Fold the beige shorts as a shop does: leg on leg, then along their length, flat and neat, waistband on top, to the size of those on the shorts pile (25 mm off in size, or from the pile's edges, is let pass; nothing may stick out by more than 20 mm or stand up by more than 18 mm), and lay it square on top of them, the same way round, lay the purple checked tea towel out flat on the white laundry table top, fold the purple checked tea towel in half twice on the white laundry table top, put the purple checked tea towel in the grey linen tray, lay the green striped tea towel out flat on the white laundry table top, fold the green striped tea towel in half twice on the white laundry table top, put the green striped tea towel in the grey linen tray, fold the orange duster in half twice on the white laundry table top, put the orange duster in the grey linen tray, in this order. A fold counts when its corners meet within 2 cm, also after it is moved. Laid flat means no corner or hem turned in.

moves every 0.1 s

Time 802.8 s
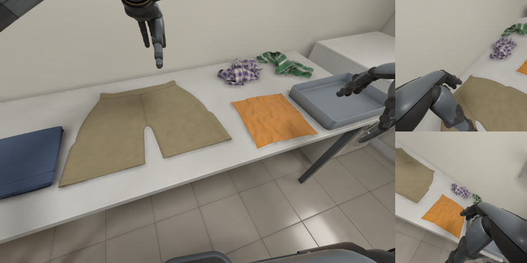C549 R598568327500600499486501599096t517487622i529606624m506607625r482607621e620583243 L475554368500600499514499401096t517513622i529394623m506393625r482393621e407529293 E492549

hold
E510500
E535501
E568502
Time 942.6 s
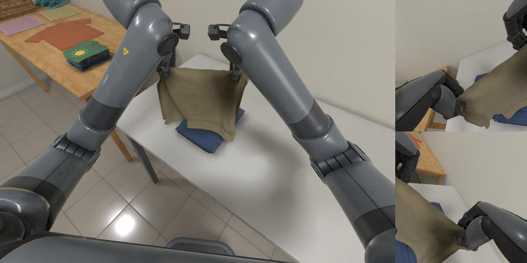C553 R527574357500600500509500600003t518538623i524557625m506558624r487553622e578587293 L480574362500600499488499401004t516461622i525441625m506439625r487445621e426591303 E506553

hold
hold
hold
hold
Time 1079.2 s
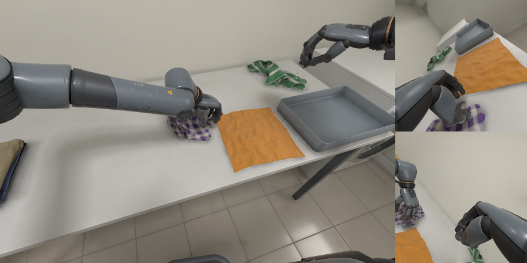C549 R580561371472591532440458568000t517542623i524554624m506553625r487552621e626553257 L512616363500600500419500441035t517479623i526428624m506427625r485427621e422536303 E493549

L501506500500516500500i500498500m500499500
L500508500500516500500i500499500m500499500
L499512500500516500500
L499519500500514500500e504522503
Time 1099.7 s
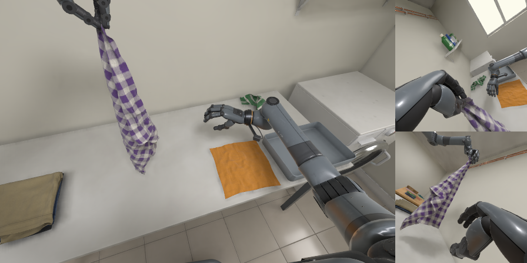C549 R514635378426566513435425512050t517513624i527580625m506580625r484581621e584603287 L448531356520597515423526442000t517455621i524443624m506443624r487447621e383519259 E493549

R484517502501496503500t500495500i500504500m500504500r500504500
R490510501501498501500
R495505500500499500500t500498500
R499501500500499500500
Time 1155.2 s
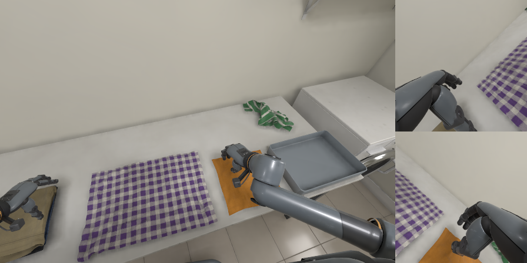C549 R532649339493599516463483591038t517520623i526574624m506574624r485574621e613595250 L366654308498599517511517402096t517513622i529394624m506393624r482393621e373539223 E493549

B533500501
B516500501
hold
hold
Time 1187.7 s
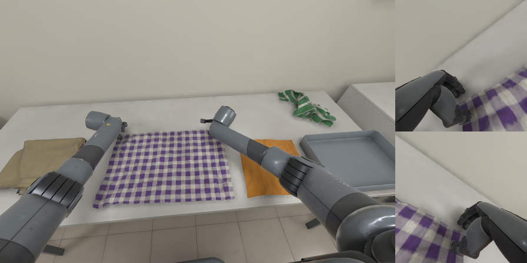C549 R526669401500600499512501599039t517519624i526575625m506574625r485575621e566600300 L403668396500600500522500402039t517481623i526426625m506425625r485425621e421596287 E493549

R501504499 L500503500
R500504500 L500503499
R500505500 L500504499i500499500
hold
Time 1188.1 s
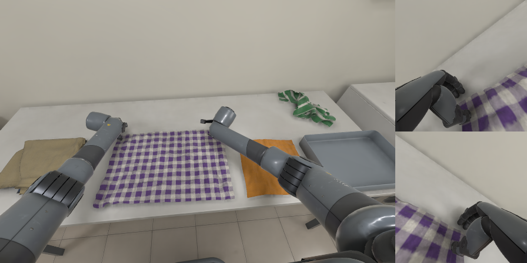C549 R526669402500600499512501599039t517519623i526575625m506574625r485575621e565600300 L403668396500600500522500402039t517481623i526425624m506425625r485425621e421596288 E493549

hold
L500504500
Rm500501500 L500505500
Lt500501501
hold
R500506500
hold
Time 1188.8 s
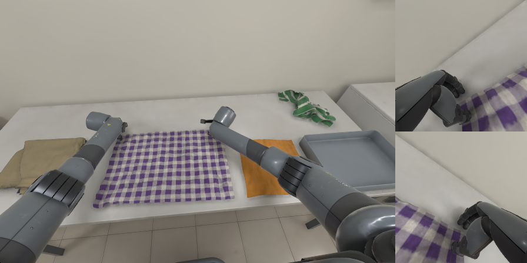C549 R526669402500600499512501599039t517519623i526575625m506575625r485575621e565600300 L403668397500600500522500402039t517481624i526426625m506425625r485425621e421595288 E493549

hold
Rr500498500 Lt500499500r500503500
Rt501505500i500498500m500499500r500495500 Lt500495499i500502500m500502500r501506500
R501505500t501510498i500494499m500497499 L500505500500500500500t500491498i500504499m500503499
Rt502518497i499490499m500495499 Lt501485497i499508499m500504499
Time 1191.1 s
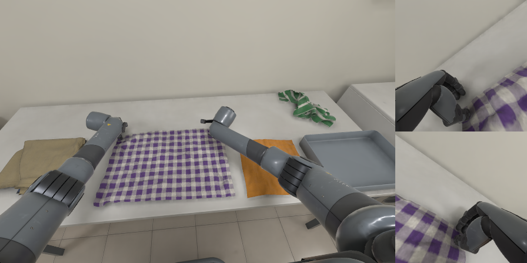C549 R526669402500600500512500599011t517533623i525560624m506562624r487557621e565600300 L403668397500600501522501402031t517478624i526431625m506431624r485431621e421595288 E493549

R500499500r500503500 L500500500t500496500i500502500m500502500r500502500
R500497500t500494500i501507500m500504500r499508500 L499497500t501494499i500503499m500501500r500505500
R500495500t500497500i500504500m500502500r499506500 L500494500t500498500i500499500r500499500
R501494500t500494500i501506500m500506500r499509500 L500494500m500499500
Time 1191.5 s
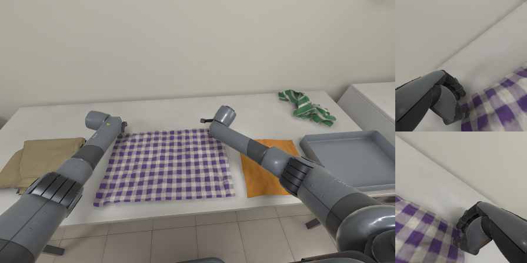C549 R526668401500600499512501599019t517529623i525565624m506564624r486563621e566600299 L403667396500600501522501402024t517474623i525434624m506432624r486434621e420596286 E493549

R501495500t500498500i500501500m500501500r500503500 L500495499t500502500m500499500r500496500
R499496499500498500500t500496500i500504500m500504500r500505500 L500497498500502500500t500502500i500498500m500499500
R498497496501496500500t500499500i500501500m500501500r500501500 L501498497500504500500t500501500i500499500r500499500
R498499494501495500500t500496500i500503500m500504500r500504500 L503498495500505500500t500502500i500498500m500498500r500499500
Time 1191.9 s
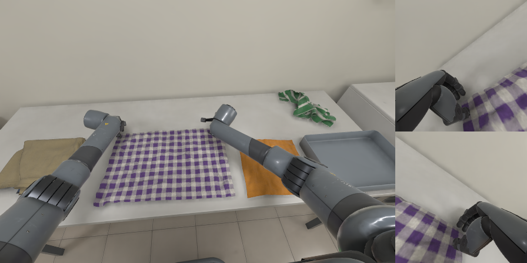C549 R526666401500600500510500600025t517526623i525568624m506568624r486568621e568600299 L403665396500600501519501402028t517475623i526431625m506431624r485431621e419597285 E493549

R497499492501495500500t500499500i500501500m500501500r500501500 L504498493501505500500t500501500i500499500m500499500
R497498492501495500500t500497500i500503500m500503500r500503500 L503499492501505500500t500502500i500498500m500498500r500498500
R498500492501495500500i500501500m500501500r500501500 L503499493501505500500t500501500i500499500m500499500r500499500
R498501495501496500500t500497500i500502500m500502500r500502500 L503500495500504500500t500502500i500498500m500498500r500498500
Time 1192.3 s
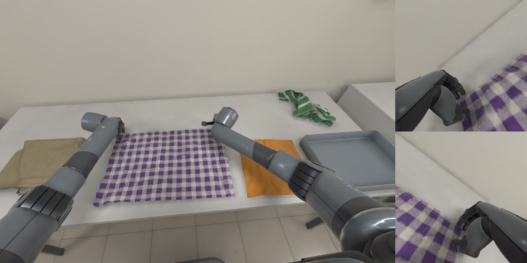C549 R525666398500600501503499600029t516524623i526570624m506570624r485570621e572601297 L405665393500600502512502401030t517477623i526430625m506430624r485430621e415600280 E493549

R499502497501497500500 L501502497500503500500i500499500
R500503499 L500503499
R500505500 L500505500500501500500
R499504500 L500504500
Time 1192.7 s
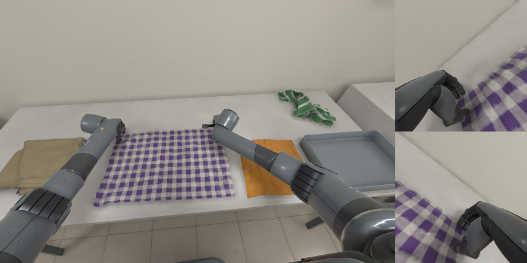C549 R525667397500600502499498600033t516522623i526571624m506571624r485571621e572602296 L405666392500600502508502400033t517478623i526428625m506428625r485428621e415600279 E493549

R500502500
hold
hold
hold
R500502500 L500502500
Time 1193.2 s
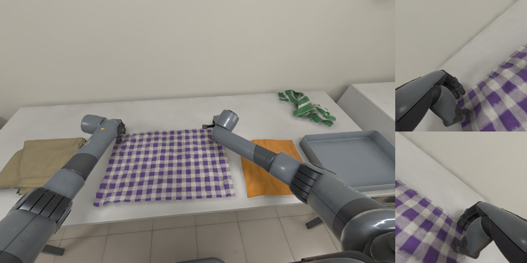C549 R525668397500600502499498600033t516522623i526571624m506571624r485571621e572602296 L405666392500600502508502400033t517478623i526428625m506428625r485428621e415600279 E493549

R500503500 L500503500
R500503500 L500503500
R500503500 L500503500
R500504500t500500501 L501503500
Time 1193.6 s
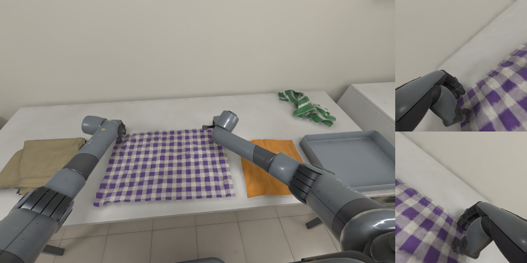C549 R525669397500600502499498600033t516521623i526571624m506571624r485571621e571602296 L405668392500600502508502400033t517478623i526428625m506428625r485428621e416600280 E493549

L501504500
R500505499t501501501 L500505500
hold
R500505500
L500506500t501500501
Rt501499500
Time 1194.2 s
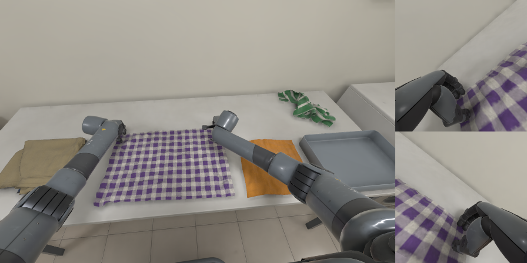C549 R524669397500600502499498600032t516522624i526571624m506571624r485571621e571602297 L405668393500600503508503400033t516478623i526429625m506428625r485428621e416600281 E493549

hold
hold
Rt501499500 L500505500
hold
Rt502499500
R500505500
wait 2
R500505500499500500500t501499501 L500506500499500500500
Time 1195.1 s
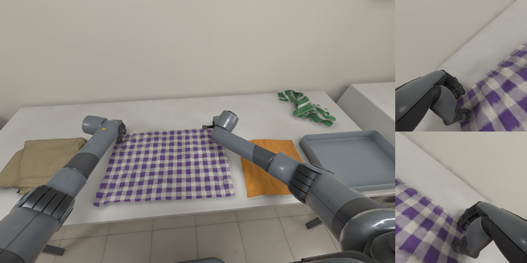C549 R524669397500600502499498600033t517522623i526571624m506571624r485571621e571602297 L405668393500600502508502400033t516478624i526429625m506428625r485428621e416600281 E493549

R500506500 Lt502501500
R499506500499500500500t501499501 L500506500499500500500
Lt502501499
hold
hold
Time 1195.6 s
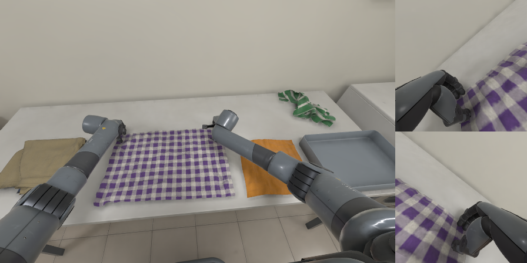C549 R524669398500600501499499600032t517522624i526571624m506571624r485571621e571601297 L405668393499600501508501400034t518479623i526429624m506428624r485428621e416599282 E493549

hold
Lt499500500r500502500
R500506500 Lt499496500i500502500m500501500r501506500
R500506500499500500500t501498500 Lt499494500i500503500m500502500
hold
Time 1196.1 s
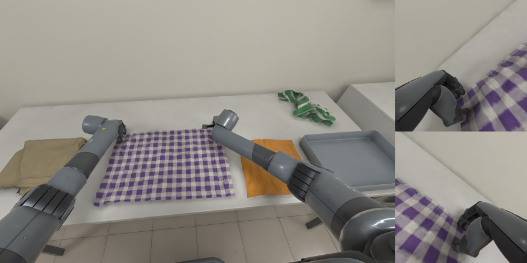C549 R525669398500600500499500600033t517522624i526571624m506571624r485571621e570601297 L405668393499600502508502400030t517476623i526430624m506429624r486433621e416599282 E493549

Li500503500m500502500r500502500
L500506499t500499500r500502500
Lr500503500
Lt500501500m500501500
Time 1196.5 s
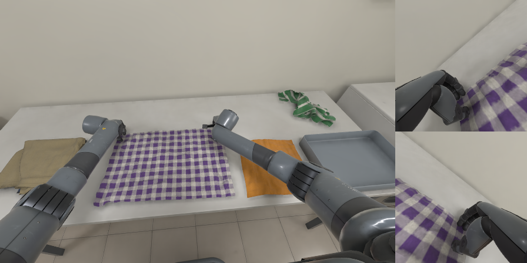C549 R525669398500600500499500600033t517522623i526571624m506571624r485571621e570601297 L405668393499600502508502400026t517474623i525432624m506431624r486435621e416599282 E493549

hold
Rr500499500
Rt500502500r500495500
Rt500506499i500497500m500499500 Lt500502500i500499500m500499500r500496500
Rt500510498i500495499m500498499 Lt500503500i500498500m500498500r499493500
R500506500r500498500 Lt500502501i500499500m500499500r499494500
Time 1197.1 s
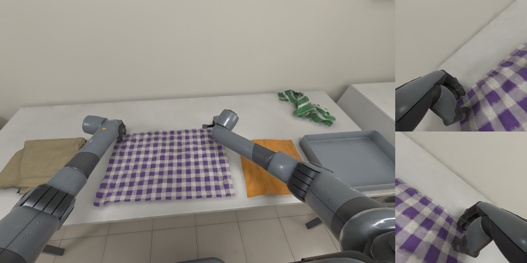C549 R525669398500600500499500600027t517526623i526569624m506571624r486567621e570601297 L405668393500600502508502400027t517475623i525432624m506431624r486434621e416600282 E493549

Rt501509498i500495499m500497499r500498500
R500506499t501505499 Li500499501r500501500
Rm500498500 Lt500496500i500502500m500502500r500506500
R499506499t500499501m500499501r500499500
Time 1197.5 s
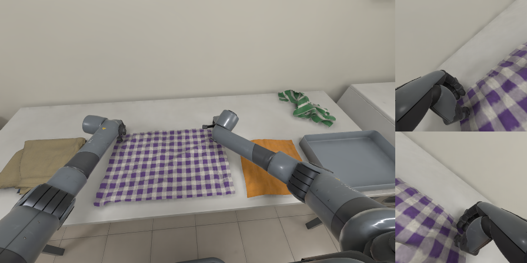C549 R524669398499600501499499600017t518533621i525565623m506568623r486565621e570602297 L405668393499600501508501400026t517474623i525432624m506431624r486432621e416599282 E493549

Rt500497501i500500501r500498500 Lt500497500
R500507499i500501501 Lt500499500r500502500
Rt500497501m500499501r500498500
Rt499497502 Lt500501500i500499500r500496500
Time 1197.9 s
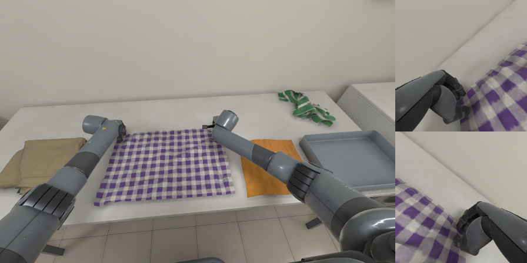C549 R524669398500600501499499600017t518532622i525565624m506567624r486563621e570602297 L405668393499600501508501400023t517472623i525433624m506432624r486437621e416599282 E493549

Rt500498501i500501501r500499500 Li500500501m500501500
Rr500499500 Li500499500m500500501r500498500
Rt500501500i500498500m500498500r500498500 Lt500500501r500502500
R500507499 Lt500495499i500502499m500501499r500504500
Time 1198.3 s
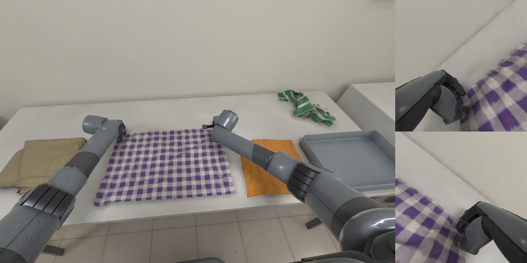C549 R524669398500600501499499600016t517532622i525564624m506565624r486561621e570602297 L405668393499600501508501400023t517472623i525432624m506433625r486435621e416599282 E493549

Rt499500500i500499500m500499500 Lt501490498i500505499m500502499
Rt500499500r500499500 Lt501489497m500503499r500502500
R500507500t500501500i500499500m500499500r500499500 Lt501488497i500506499m500503499
Li500505499r500501500
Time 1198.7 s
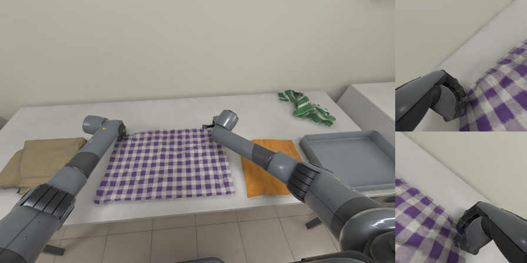C549 R524669398500600501499499600015t517532622i525563624m506564624r486560621e570601297 L405668393499600501508501400007t518461621i525438623m506436623r486437621e417599282 E493549

Rt500505499i500497500m500499500 Lt501492498i500505499m500503500r500502500
Rt501508498i500496499m500498499 L500505499t501495499i500504499
Rr500499500 Lt501497499r500502500
Rt500504499m500498500 L500506500t500499500i500502500r500502500
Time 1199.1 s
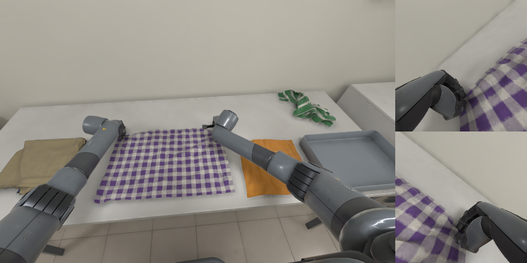C549 R524669398499600501499499600005t518539621i525560623m506562623r486559621e570601297 L405668393499600502508502400003t518458620i525440623m506438623r486439621e416600282 E493549

Rt500503500i500498500 Lr500502500
Rt500502500r500499500 Lt500499500
Rt501506498i500496499m500498500r500499500 Lt501497499i500503500m500502500r500502500
R500507499m500497500r500498500
Rt500506498i500496499 Lt501493498i500505499m500503500
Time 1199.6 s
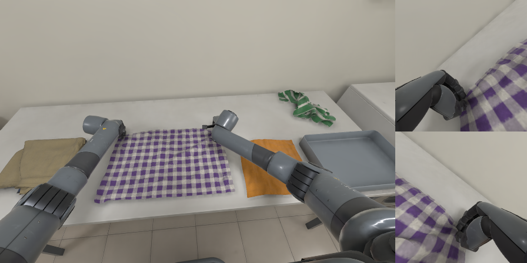C549 R524670398500600501499499600000t518541620i524557622m506558623r486558621e570602297 L405668393499600502508502400002t518459621i525441623m506440623r486442621e417599282 E493549

Lt501492498m500503500
Rt501509497i500494499m500498500r500499500 Lt501490497i499507498m500503499r500501500
R501507499r500499500 Lm500503499
Rt502511496i499492498m500497499 Lt501490496i499509497m500504499r500502500
Rt502511496r500498500
Rt502512495i499491497m500497499 Lt502487495i499510497m500504499
Rr500498500 Li499511496
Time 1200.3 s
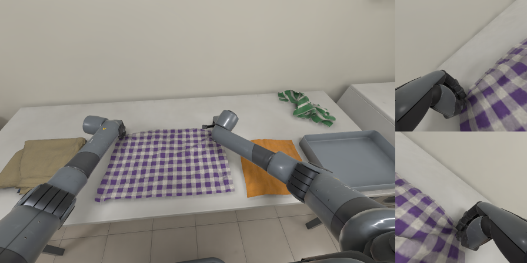C549 R524669398499600501499499600000t517543620i524557623m506556623r487555621e570602297 L405668393499600502508502400000t518456621i525441624m506442623r487444621e417599282 E493549

R501507499t503516493i499488496m500495499 Lt502483492i499513495m500505498r500501500
Rt503517492i499488495m500495498 Lt502482492i499514495m500506498
Rt503517492i499487495r500499500 L500506499r500501500
Rt503516493i499487495m500495498 Li499515495m500506498r500501500
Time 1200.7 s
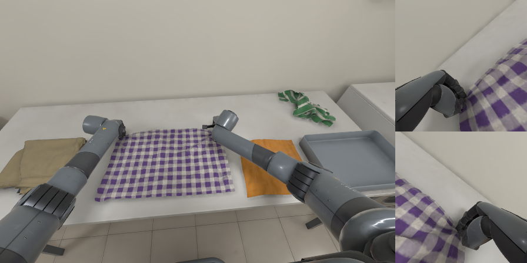C549 R524669398499600501499499600000t516547619i524556623m506555623r487554621e570602297 L405668393499600502508502400000t517455621i525441624m506443623r487445621e417599282 E493549

Rr500499500 Lt503482491r500502500
Rr500499500 Li499516494m500507497
Rt504513494i499489496m500495498r500498500 Lt503481491
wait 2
Ri499488495m500494498 Lr500501500
R500504499500500499500 L499504499
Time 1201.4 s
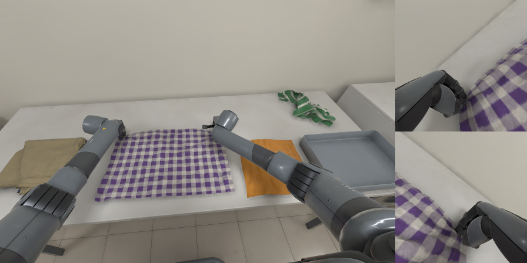C549 R524669398499600501499499600000t515550619i524553623m506554623r487552621e570602297 L405668393499600502508502400000t517455621i525441624m506444624r487447621e416599282 E493549

R500500499 L499500498
R500494498t504514493r500499500 L500494498500500499500
R501488497501501500500m500494497 L500489497i499516494
R501485496i499487494 L500485496501500500500
